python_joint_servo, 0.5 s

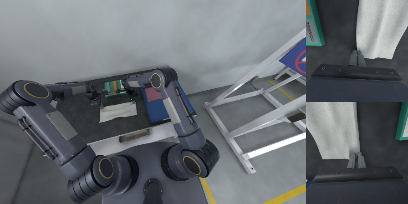R joints -25 71 3 64 -24 58 -51, 540 67 775, -2 0 -100, 100 6 -2, 7. L joints 18 48 6 84 -32 50 -79, 528 319 779, -2 -1 -100, -100 -6 2, 3. Torso joints 472. Base. Camera 44 -11 1474, 55 -9 -83, -17 -99 0
right.servo_j([-0.439, 1.248, 0.056, 1.112, -0.426, 1.007, -0.896])
right.gripper.move(0.007)
left.servo_j([0.315, 0.833, 0.107, 1.459, -0.562, 0.865, -1.376])
left.gripper.move(0.003)
torso.move(0.472)
base.move(0.000, 0.000, 0.000)

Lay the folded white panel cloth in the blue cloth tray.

right.servo_j([-0.469, 1.123, 0.072, 1.196, -0.409, 1.064, -0.876])
right.gripper.move(0.004)
left.servo_j([0.301, 0.701, 0.124, 1.533, -0.536, 0.945, -1.383])
left.gripper.move(0.000)
base.move(0.000, 0.000, 0.001)
